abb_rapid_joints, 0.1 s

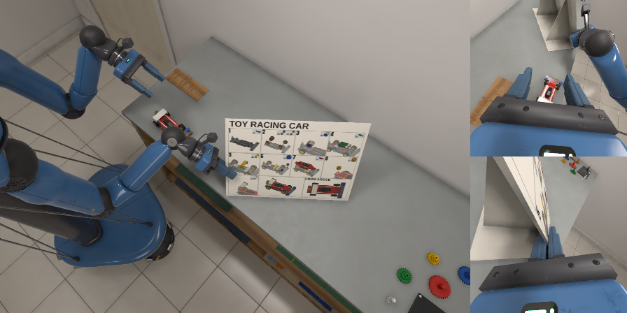R joints 0 2 117 132 80 13, 531 -377 90, 48 -73 -49, -53 -69 50, 7. L joints -14 12 137 37 -101 158, 469 -17 219, 41 -71 -57, -87 -50 0, 64. Torso joints 557. Base. Camera 344 -700 1002, 23 36 -90, 83 -56 -2
T_ROB_R: MoveAbsJ [-0.1,1.8,117.1,132.2,79.6,13.1], vmax, fine, tool0;
T_ROB_R: g_MoveTo 7.2;
T_ROB_L: MoveAbsJ [-13.9,12.0,136.9,37.3,-101.3,157.8], vmax, fine, tool0;
T_ROB_L: g_MoveTo 64.1;
Set_torso [556.6];
Set_base [0.0,0.0,0.0];

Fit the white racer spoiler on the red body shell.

T_ROB_R: MoveAbsJ [-3.6,6.4,111.5,127.2,85.1,19.0], vmax, fine, tool0;
T_ROB_R: g_MoveTo 0.2;
T_ROB_L: MoveAbsJ [-13.9,12.0,136.8,37.4,-101.3,157.8], vmax, fine, tool0;
Set_base [0.0,0.1,0.0];
